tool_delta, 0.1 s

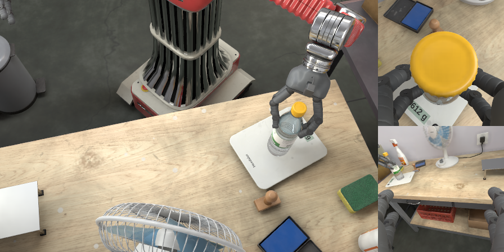R -386 689 671, 53 33 -78, -85 21 -48, 126, tips 18 -74 147, 18 74 147, -18 74 147, -18 -74 147. L 240 797 384, -23 80 -55, -92 0 39, 45, tips 19 31 146, 18 -31 146, -18 -31 146, -18 31 146. Camera 940, 0 90 43, 100 0 0

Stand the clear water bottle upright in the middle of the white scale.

L500500501500500500485t500491498i500513497m500514497r500486497
